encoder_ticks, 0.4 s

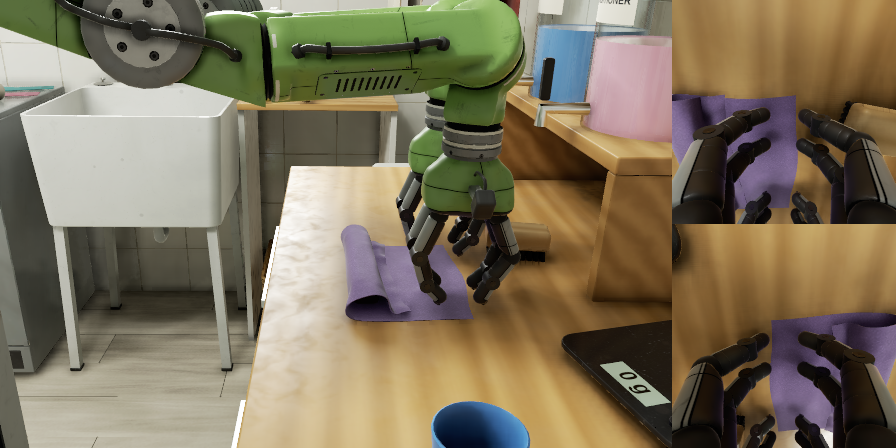R joints -12 22 35 36 143 113 -27, 602 -91 25, -1 0 -100, -100 -3 1, 29, tips 18 -22 146, 18 22 147, -18 22 146, -18 -22 146. L joints -17 30 19 46 141 117 -20, 599 39 24, -1 0 -100, 100 3 -1, 28, tips 18 22 147, 18 -22 146, -18 -22 146, -18 22 146. Torso joints 813. Base. Camera 477 -707 338, -2 93 -37, 100 2 1
1915,2298,2442,2458,3672,3339,1736,29,18,-22,146,18,22,147,-18,22,146,-18,-22,146,1854,2384,2265,2573,3651,3375,1815,28,18,22,147,18,-22,146,-18,-22,146,-18,22,146,813,0,0,2048

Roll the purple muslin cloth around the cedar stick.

1915,2291,2439,2464,3677,3329,1741,29,18,-22,146,18,23,147,-18,22,146,-18,-22,146,1854,2381,2261,2576,3657,3365,1821,28,18,22,147,18,-22,146,-18,-22,146,-18,23,146,813,0,0,2048
